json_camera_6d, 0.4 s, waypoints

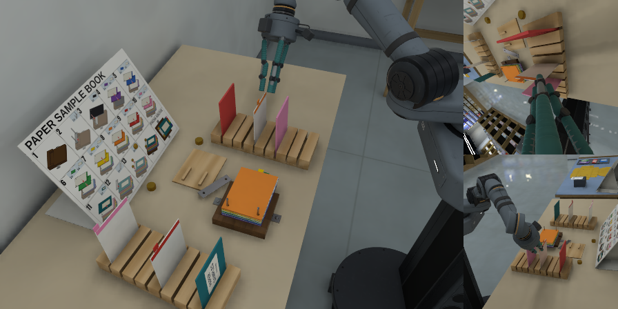R 107 -194 1119, -18 97 17, -16 -20 97, 23. Base. Camera 832, 0 -70 -72
{"arm": {"position": [0.107, -0.194, 1.119], "rotation": [-0.969, -0.148, -0.196, -0.164, -0.200, 0.966], "gripper": 0.023}, "base": [0.000, 0.000, 0.000]}

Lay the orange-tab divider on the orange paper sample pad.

{"arm": {"position": [0.102, -0.174, 1.123], "rotation": [-0.972, -0.142, -0.185, -0.155, -0.201, 0.967], "gripper": 0.001}, "base": [0.000, 0.000, 0.000]}
